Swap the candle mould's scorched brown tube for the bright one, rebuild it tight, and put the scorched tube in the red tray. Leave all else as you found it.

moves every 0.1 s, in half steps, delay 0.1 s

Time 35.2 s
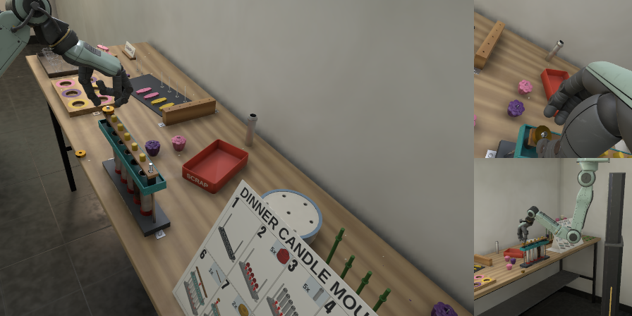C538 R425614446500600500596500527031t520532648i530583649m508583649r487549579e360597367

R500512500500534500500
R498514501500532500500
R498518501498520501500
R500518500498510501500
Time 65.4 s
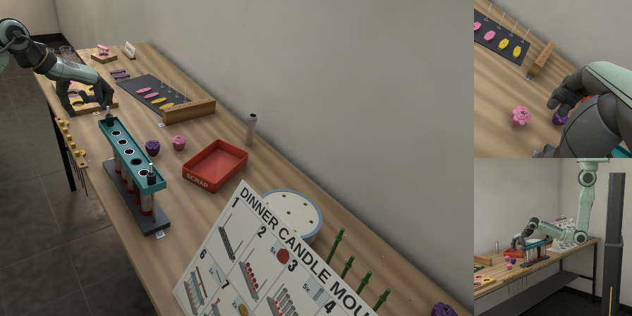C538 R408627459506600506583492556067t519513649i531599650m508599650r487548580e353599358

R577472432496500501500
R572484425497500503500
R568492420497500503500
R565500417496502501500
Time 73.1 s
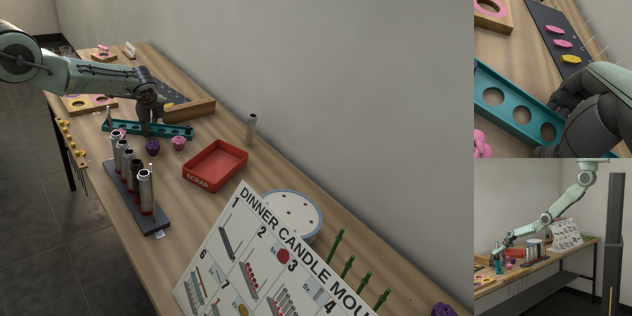C538 R440666495499600500505500600050t520522649i531590650m508591650r486552568e395569406

Ri500501500m500501500
Rt500499500i500501500m500501500
Rt500498500i500503500m500503500
Rt500494500i500506500m500506500r500499503
Rt500492500i500507500m500508500r500499506
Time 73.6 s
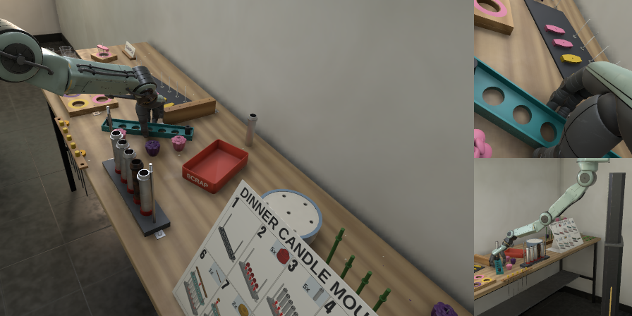C538 R440666495499600500505501600055t520519649i531593650m508593650r486552568e396569406

Rt500495500m500505500r500499506
Rr501499506
Rr501498505
Rr500498504
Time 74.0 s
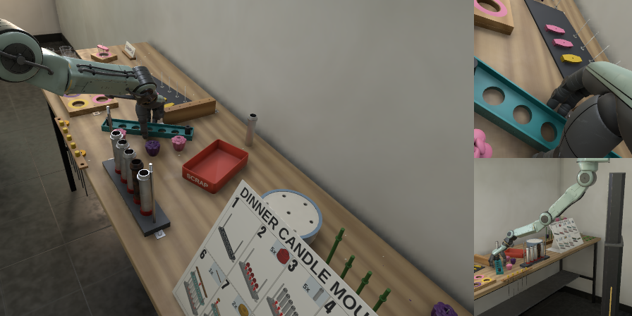C538 R440666495499600499505501600068t520513649i531599650m508600650r486550575e396569406

Rr500499503
hold
hold
R500480500
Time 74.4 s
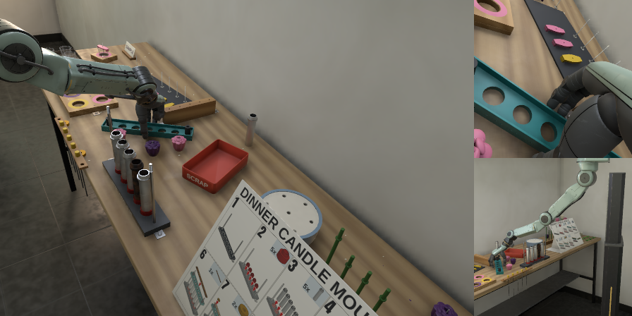C538 R440666495499600499505501600068t520512649i531599650m508600650r487548580e396569406

R500460500t500502500i500498500m500498500
R500450494502502499500t500505500i500495500m500495500
R501448485502504499500
R501452472501508502500t500504500i500495500m500495500
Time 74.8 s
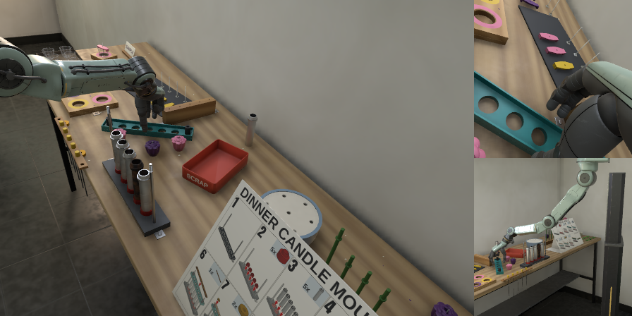C538 R440657495500600500506500600062t520516649i531596650m508597650r487548580e392575401

R506456460503512501500t500504500i500495500m500495500
R507458451502514499500t500504500i500495500m500495500
R507456445502516499500t500504500i500497500
R507450439504518501500
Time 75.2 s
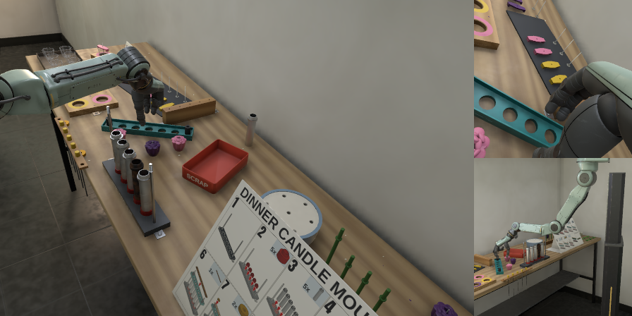C538 R441647486500600502515498599051t520520649i531590650m508590650r487548580e385584391

R508448430504520501500t500499500
R508446423504524499500t500501500
R510446417502526499500
R509448413502526499500
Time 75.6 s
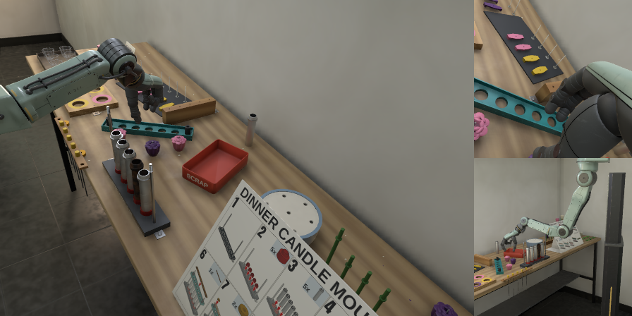C538 R443635470502600506531494595049t520522649i531590650m508590650r487548580e378591378

R510454410500528500500
R512460408500528500500
R511466406500528500500
R510476402498530501500
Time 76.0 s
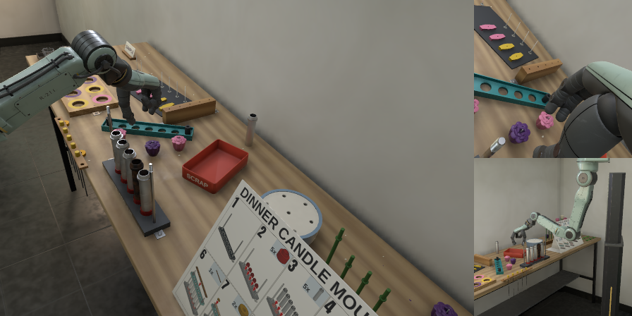C538 R445625450504600508550492586048t520522649i531590650m508590650r487548580e369596366

R509484400496530501500
R512496401496530501500
R513508401494530502500
R516518402495530504500
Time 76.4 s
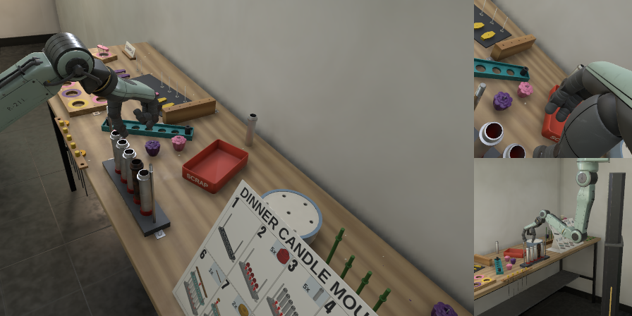C538 R447622428504600506569493572048t520522649i531590650m508590650r487548580e361598357

R517522410495528504500
R513520430496522501500
R508514455496516501500
R504508480
